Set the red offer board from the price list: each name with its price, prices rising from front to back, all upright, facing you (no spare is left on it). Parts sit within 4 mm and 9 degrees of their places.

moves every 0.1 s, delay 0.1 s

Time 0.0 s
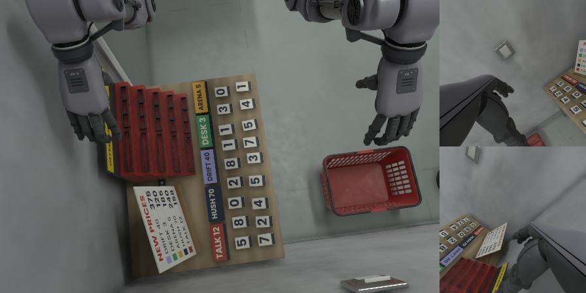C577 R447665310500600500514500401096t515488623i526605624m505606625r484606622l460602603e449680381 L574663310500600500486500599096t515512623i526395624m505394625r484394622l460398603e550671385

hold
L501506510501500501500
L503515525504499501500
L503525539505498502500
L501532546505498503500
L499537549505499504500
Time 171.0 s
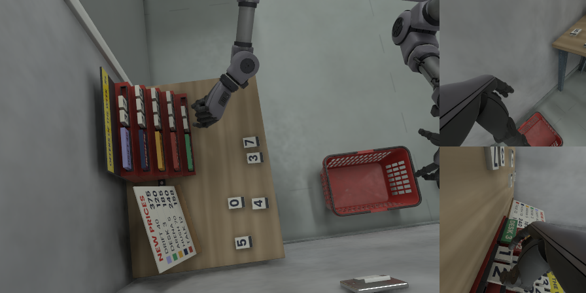C577 R483761334419559493498486401029t515516624i523576626m505544572r489540564l473538557e532707432 L639730303494598518501482598096t515512623i526395624m505394625r484394622l460398603e636717388

R516503437503514469500m500500501r500500502
R518505438505510465500m500500501
R519504442504504463500
R519501444501500462500
R517498449498498464500
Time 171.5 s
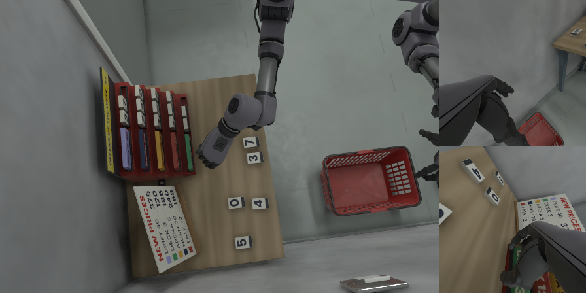C577 R493765305461592510475500403029t515516624i523576626m505543574r489540566l473538559e539716401 L639730303494598518501482598096t515512623i526395624m505394625r484394622l460398603e636717388

R516497452497496464500
R514500455497494463500
R512504460498493464500
R509510467497493468500
R507514474496494473500
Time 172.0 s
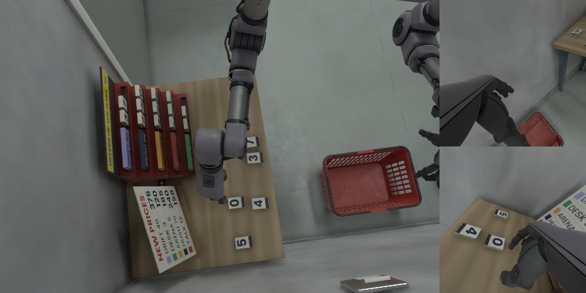C577 R504765280524597507488510401029t515516624i523576626m505543574r489540566l473538559e517716378 L639730303494598518501482598096t515512623i526395624m505394625r484394622l460398603e636717388

R504514483496497480500
R502511489496499487500
R500508495498499493500
R500506498499500496500
hold
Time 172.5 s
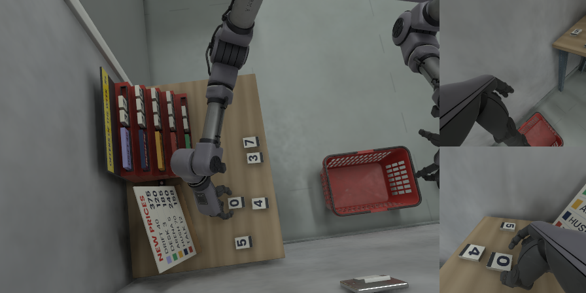C577 R508770271553584505499507400029t515516624i523576626m505543574r489540566l473538559e507712368 L639730303494598518501482598096t515512623i526395624m505394625r484394622l460398603e636717388

hold
hold
hold
R500506501500500501500t500502500i500498500
R500511501t500505500i500495500
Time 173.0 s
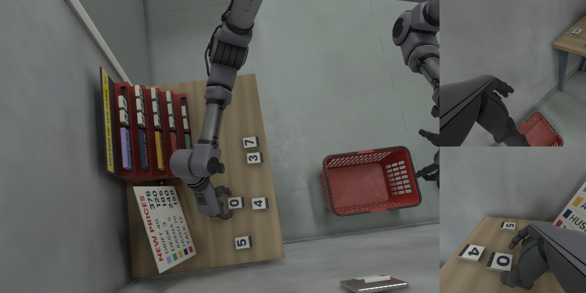C577 R508770270555584504498506400029t515516624i523576626m505543574r489540566l473538559e506711368 L639730303494598518501482598096t515512623i526395624m505394625r484394622l460398603e636717388

R500510501
R500505500t500505500i500495500
R500502500t500504500i500495500
Rt500504500i500495500
Rt499505500i499495500
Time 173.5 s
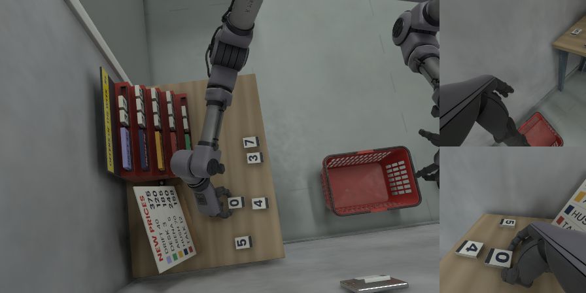C577 R508774271554584505498506400021t516521625i522569626m505543574r489540566l473538559e507711367 L639730303494598518501482598096t515512623i526395624m505394625r484394622l460398603e636717388

R500500501t499502500i500499500
R501493501t500507499i500495499m500500499r500500499
R500486503501501502500t500511497i499490497m500500497r500500497l500500497
R495483513505503509500t501507498i499493498
R491484526510507517500t501505499m500500497r500500497
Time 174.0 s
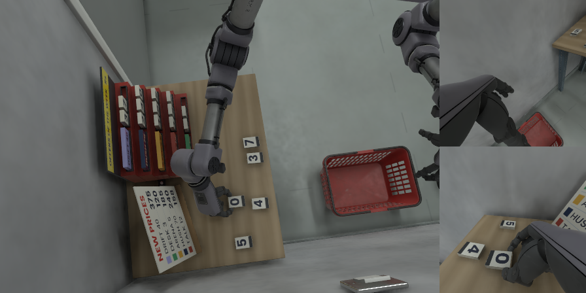C577 R508771271553585505498507400017t515523625i522567626m505543573r489540565l473538559e507712368 L639730303494598518501482598096t515512623i526395624m505394625r484394622l460398603e636717388

R487485535510511525500t502507499i499493498m500500497r500500497l500500498
R484485539508513531500t502509499i499492498m500500497l500500498
R482486541505514534500t502511498i499491497m500500497r500500497l500500498
R481487544504513535500t502512498i499489497m500500497l500501498
R481487550504511537500t502513497i499488496m500500497r500501497l500501498
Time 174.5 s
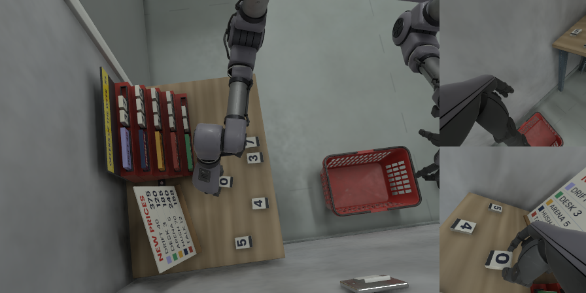C577 R498763291506599510470512405017t515523624i522567625m505544568r489540560l473538554e526718389 L639730303494598518501482598096t515512623i526395624m505394625r484394622l460398603e636717388

R482488553504508537500m500500497l500501498
R484488557503505537500m500500497r500501498l500501498
R485488562503502537500i499488497m500501498r500501498
R490489566501497536500
R493493567500492534500
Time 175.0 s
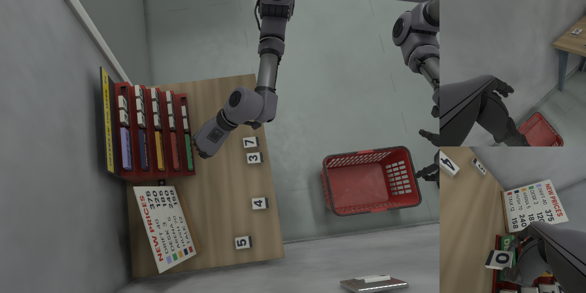C577 R487756317451586516457493410017t515523624i522567625m505544564r488542557l472539552e541714409 L639730303494598518501482598096t515512623i526395624m505394625r484394622l460398603e636717388

R496502568498485530500
R496510565498479527500
R490515553499478524500
R483515537499481521500
R483510520499486516500
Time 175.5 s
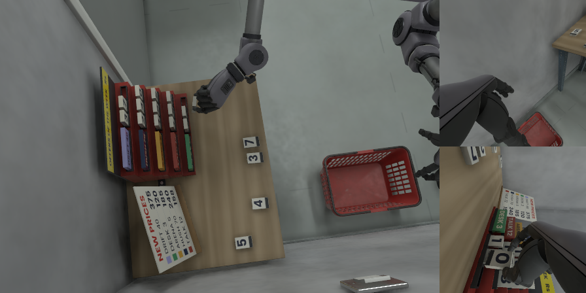C577 R482755350413549494492474404017t515524624i522567625m505544563r488542556l472539551e527697446 L639730303494598518502482598096t515512623i526395624m505394625r484394622l460398603e636717388

R487505508500492510500
R493503503500496506500
R496501501t503508499i499491498m500501499r500501500l500501499
R499500500500500501500t503504499i499495498m500501500l500501500
Rm500500501r500500501l500500501
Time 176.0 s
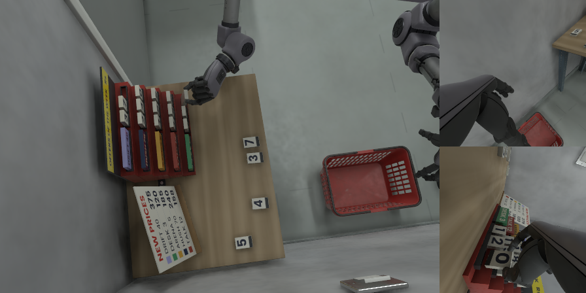C577 R475757354407532480511472405017t515524624i522567626m505545563r488542556l472540551e514694448 L639730303494598518501482598096t515512623i526395624m505394625r484394622l460398603e636717388

Rm500499502r500499502
Ri499495499m500499502
R500501501501500500500
R500502500502500499500
R500504499504501498500
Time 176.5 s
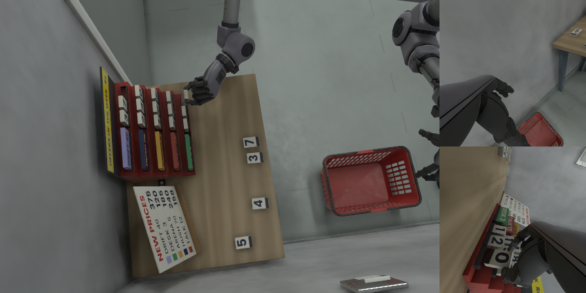C577 R475757355407532480511473404019t517522624i522567625m505544565r488542558l472540552e514694448 L639730303494598518501482598096t515512623i526395624m505394625r484394622l460398603e636717388

R500505500
R500505501502500499500t499506499m500500501r500500501l500500501
R499504500504500498500
R497503497508500496500
R497503495508499494500
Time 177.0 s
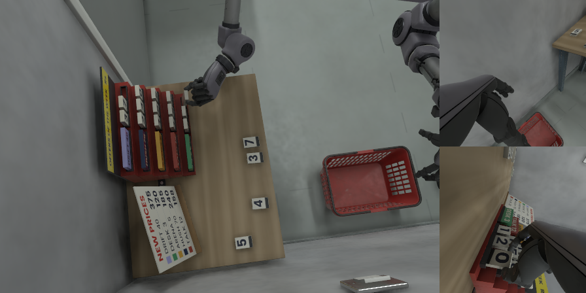C577 R475760355408535483510478403018t516523624i522567625m505544566r488542558l472540553e515694448 L639730303494598518501482598096t515512623i526395624m505394625r484394622l460398603e636717388

R497502497506499493500
R496502498505500493500
R497502498504500494500
R498501499
hold
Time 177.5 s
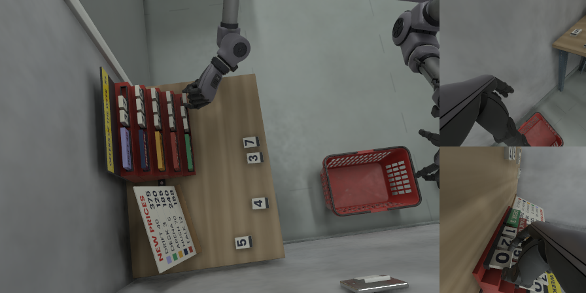C577 R474761353413547487509488401018t515523624i522567625m505544566r488542559l472540553e512693448 L639730303494598518501482598096t515512623i526395624m505394625r484394622l460398603e636717388

Rt502505500
hold
Rt501504499i499496499
Rt500502500i500499500
R500501500t499500499i500501500
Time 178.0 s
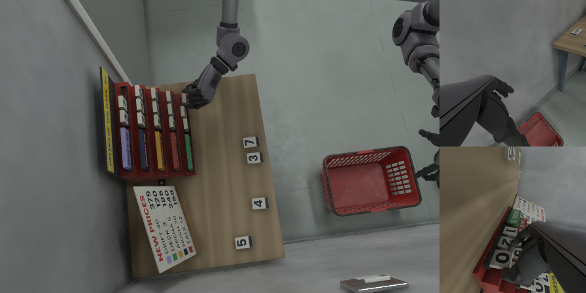C577 R474761353413548487509489401018t516522625i522567625m505544566r488542559l472540553e512693449 L639730303494598518501482598096t515512623i526395624m505394625r484394622l460398603e636717388

Rt499500500
Rt500499500i500501500
R501500500t500499500i500501500
R503499500t500497500i500503500
R508497501t500494500i501507500m500500502r500499502l500499502
